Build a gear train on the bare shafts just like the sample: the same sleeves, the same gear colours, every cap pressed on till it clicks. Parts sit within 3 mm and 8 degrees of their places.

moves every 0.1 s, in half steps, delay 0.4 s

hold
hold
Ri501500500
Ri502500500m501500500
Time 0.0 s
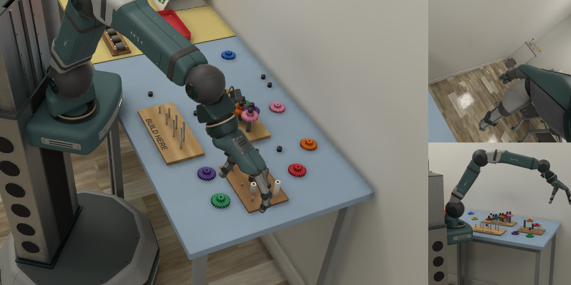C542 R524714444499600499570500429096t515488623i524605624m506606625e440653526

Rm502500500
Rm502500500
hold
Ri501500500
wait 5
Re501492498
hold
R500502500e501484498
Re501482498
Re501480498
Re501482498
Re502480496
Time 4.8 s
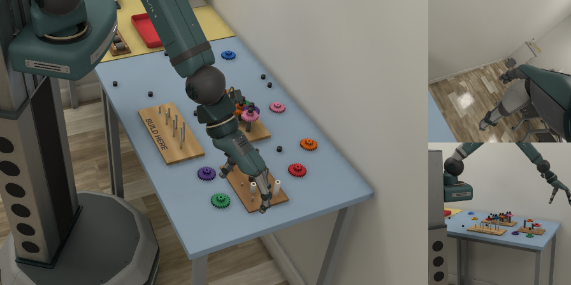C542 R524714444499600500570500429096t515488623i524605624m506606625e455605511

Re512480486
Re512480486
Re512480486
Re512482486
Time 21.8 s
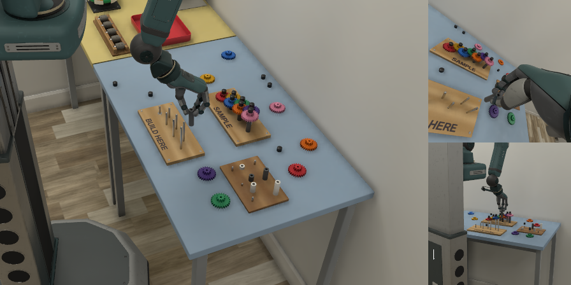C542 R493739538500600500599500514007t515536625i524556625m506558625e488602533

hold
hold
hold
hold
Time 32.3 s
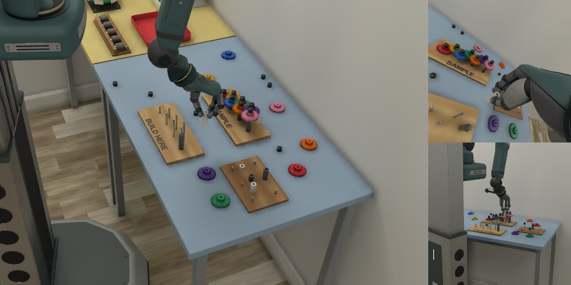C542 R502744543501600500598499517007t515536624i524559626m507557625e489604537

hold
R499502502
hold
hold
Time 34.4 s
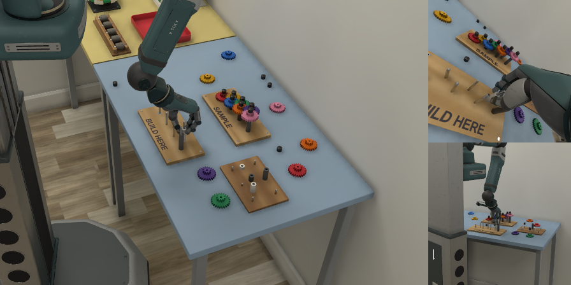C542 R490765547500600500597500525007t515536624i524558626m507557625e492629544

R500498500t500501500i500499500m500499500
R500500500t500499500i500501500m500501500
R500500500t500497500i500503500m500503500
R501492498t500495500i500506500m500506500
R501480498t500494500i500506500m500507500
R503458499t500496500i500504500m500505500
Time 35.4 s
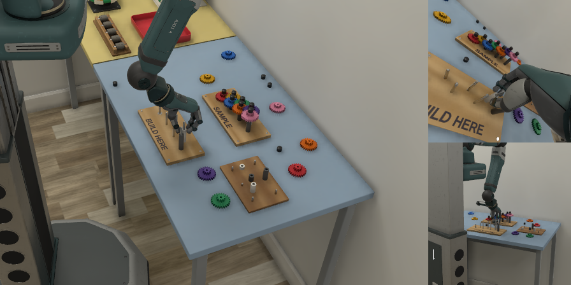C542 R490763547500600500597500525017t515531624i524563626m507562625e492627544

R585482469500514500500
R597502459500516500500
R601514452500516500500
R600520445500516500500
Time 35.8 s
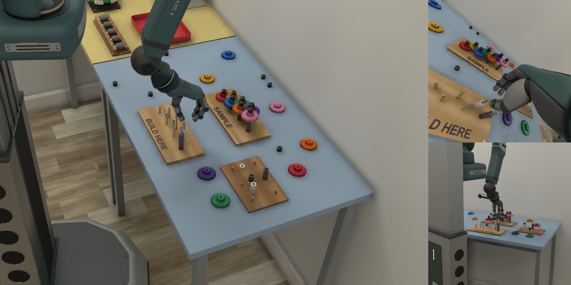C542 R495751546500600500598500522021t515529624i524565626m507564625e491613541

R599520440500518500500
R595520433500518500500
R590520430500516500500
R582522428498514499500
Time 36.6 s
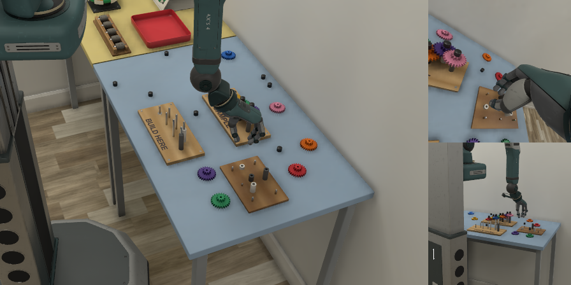C542 R533754526499600500600501499020t515529624i524565626m507564625e493614523

R508512489500502500500
hold
hold
hold
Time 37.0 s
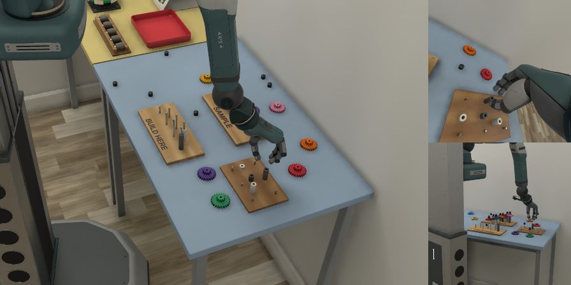C542 R546759515500600500600500491020t515529624i524565626m507564625e494622516

hold
hold
R500512500
R497522501
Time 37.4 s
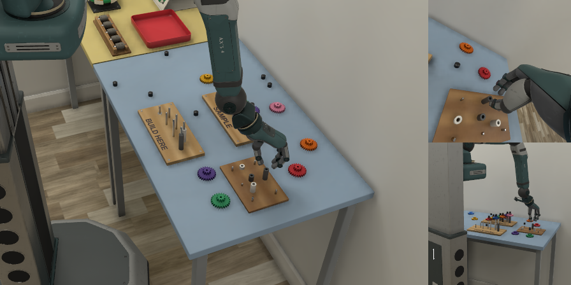C542 R547761513500600500600500490020t515529624i524565626m507564625e494623515

R497530501
R500530500
R500526500
R500516500
hold
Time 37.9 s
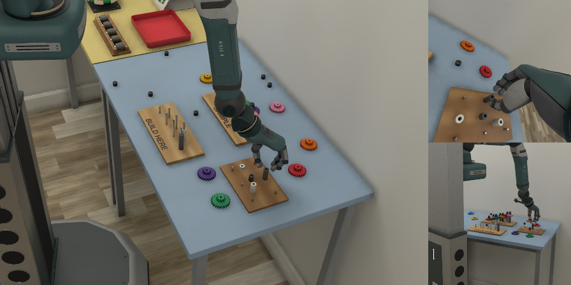C542 R547764513500600500600500490020t515529624i524565626m507564625e494626515

hold
hold
R499500502t500505500i500494499m500496500
R496498503
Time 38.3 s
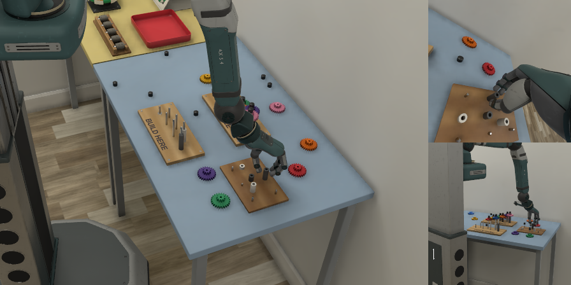C542 R547768513500600500600500490020t515529624i524565626m507564625e494631515

R496498503t500505500i500494500m500496500
Rt500504500i500496500m500496500
Rt500504500i500496500m500496500
Rt500504500i500495500m500495500
Rt500501500i499499500m500499500
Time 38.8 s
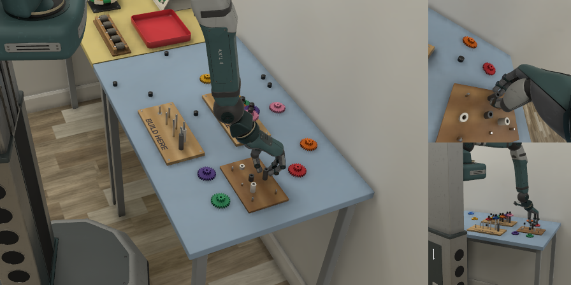C542 R546768514500600500600500490013t515533624i524560625m507561625e494631515

Rt500505498i499498499m500498499
hold
hold
hold
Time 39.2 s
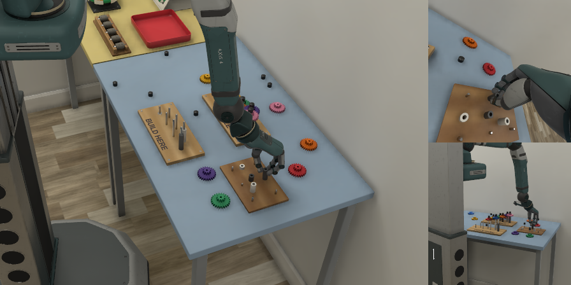C542 R546768514500600500600500490007t515535625i524556626m507558626e494630515

hold
hold
hold
hold
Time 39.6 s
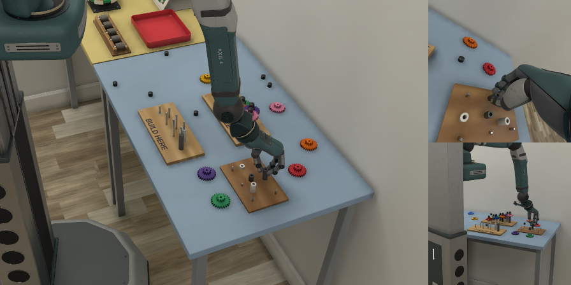C542 R546768514500600500600500490007t515536624i524557625m507559625e494630515

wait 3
R500492500
R499480502
R496460503
R494446506500498500500
R483440518500496500500
R470446534500492500500
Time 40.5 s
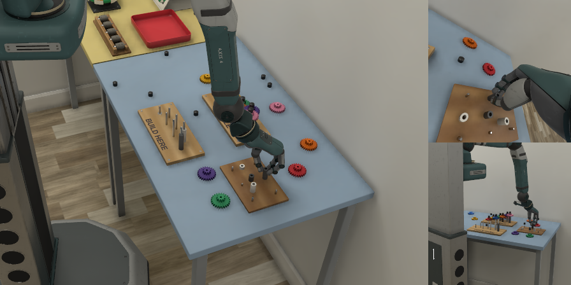C542 R546767514500600500600500490007t515536624i524557625m507559625e494630515

R451458553500488500500
R434472567500486500500
R423480572500484500500
R418482572502484501500
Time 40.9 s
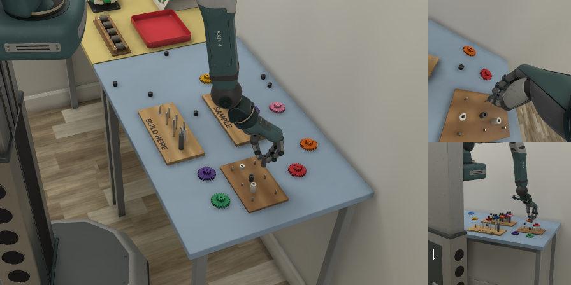C542 R544756516500600500600500492007t515536624i524557625m507559625e494620516

R412484571501484503500
R410484565501482503500
R406484561500482500500
R403484557500482500500
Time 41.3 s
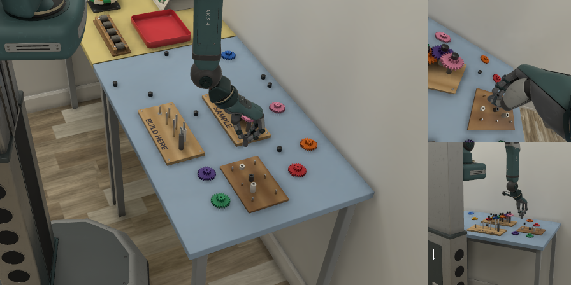C542 R530750529501600500600499503007t515536624i524557625m507559625e492611524

R400486550500482500500
R399488543502482501500
R403498536502484501500
R410510528501484503500
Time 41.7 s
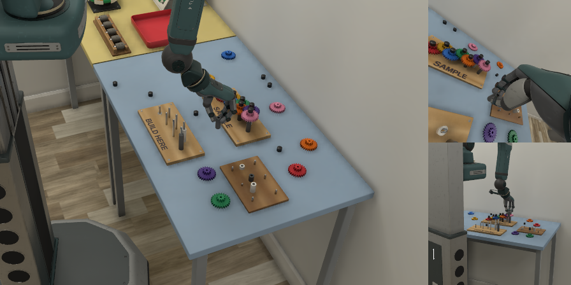C542 R511747542501600500599499515007t515536624i524557625m507559625e490606534

R430520519499488502500
R454524514500492500500
R476520507
R491514504500498500500
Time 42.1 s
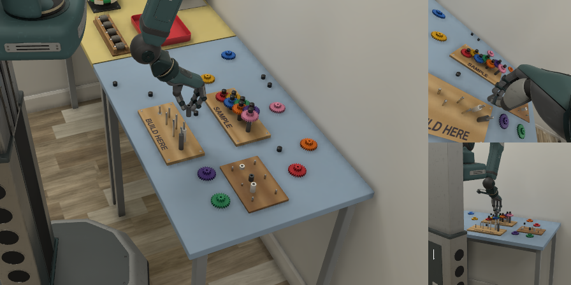C542 R490745550501600500596499527007t515536624i524557625m507559625e488607544

hold
hold
R500500500
hold
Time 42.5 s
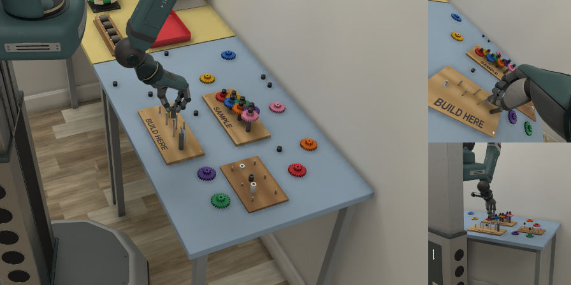C542 R482749552500600500595500532007t515536624i524557625m507559625e489615550

hold
R502502501
R504506500
R503512499
R500520500
R500538500
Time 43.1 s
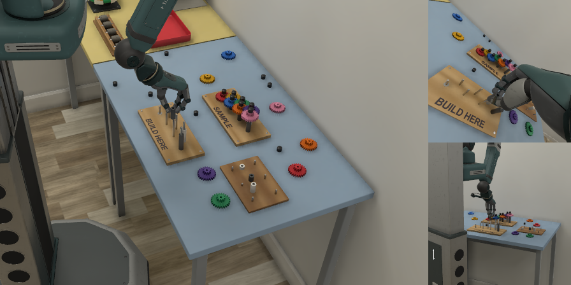C542 R482750552500600500595500533007t515536624i524557625m507559625e489616550

R502554501
R500562500
R500560500
R500544500
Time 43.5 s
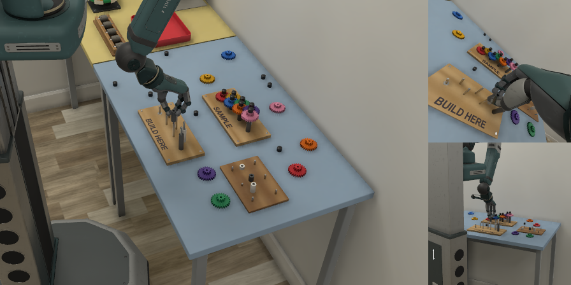C542 R482753552500600500595500533007t515536624i524557625m507559625e489618550

R500524500
R500508500
R500502500
hold
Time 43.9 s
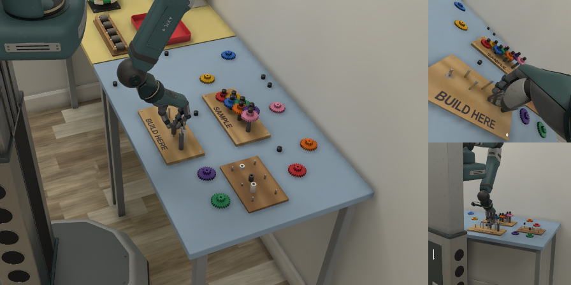C542 R482766552500600500595500533007t515536624i524557625m507559625e490631551

hold
R500500500t500502500i500499500m500499500
R500498500t500500501i500500501m500499500
R500500500t500498500i500502500m500502500
Rt500496500i500504500m500504500
R500492500t500494499i500507499m500506499
R500478500i500507500m500505500
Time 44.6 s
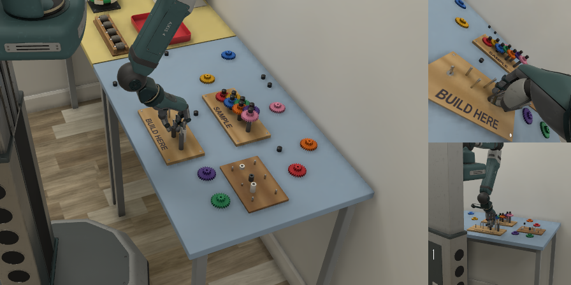C542 R482767552500600500595500533007t515536624i524557625m507558625e490634551

R500458500t500497500i500504500
R503440499m500501500
R515428494500504500500
R529428488500508500500
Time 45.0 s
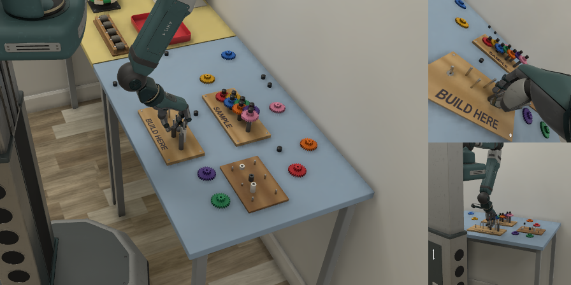C542 R482767552500600500595500533014t515532624i524560625m507562625e490633551

R554446477500512500500
R573472467500518500500
R589496453500522500500
R595512442500522500500
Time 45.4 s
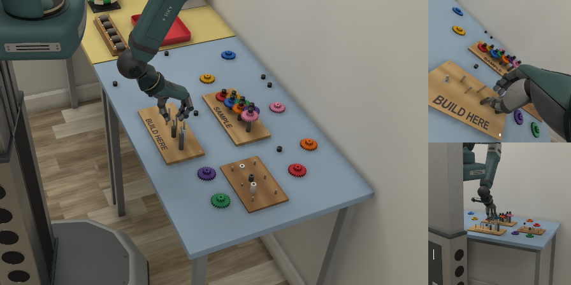C542 R484755552500600500595500532021t515529624i524564625m507565625e490621550

R595520433500522500500
R589522428500522500500
R587522420500522500500
R581522414500522500500
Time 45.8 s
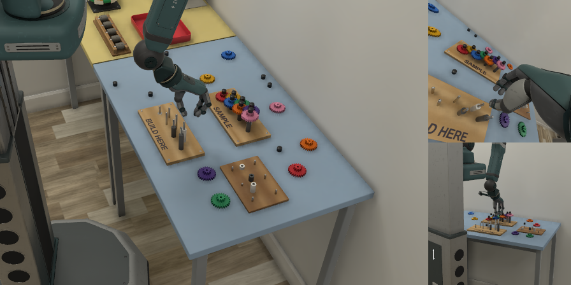C542 R497748546500600500598500520021t515529624i524564625m507565625e490610540

R576522409500522500500
R569522406498522499500
R562522406498520499500
R555522411498518499500
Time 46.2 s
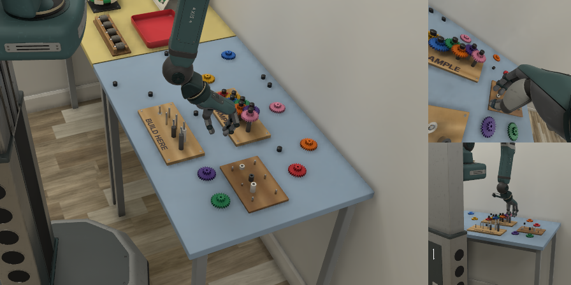C542 R516753532500600500600500504021t515529624i524564625m507565625e492612527

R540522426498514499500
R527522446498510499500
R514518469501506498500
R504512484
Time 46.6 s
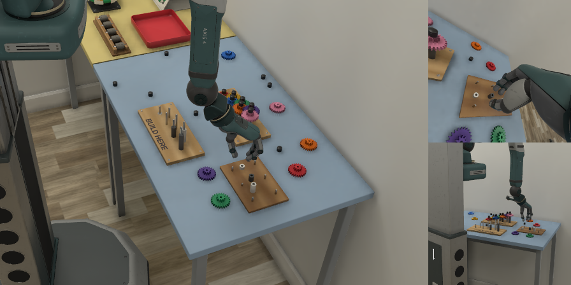C542 R531758513500600500599500489021t515529624i524564625m507565625e493617514

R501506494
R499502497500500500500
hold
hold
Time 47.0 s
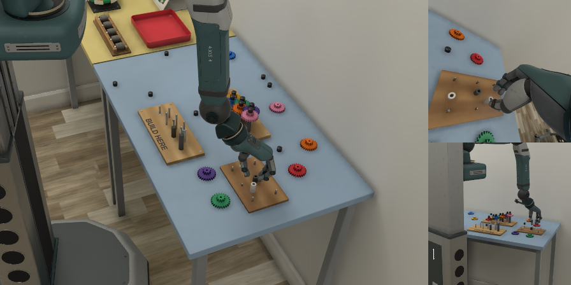C542 R538762502500600500598500481021t515529624i524564625m507565625e493623507

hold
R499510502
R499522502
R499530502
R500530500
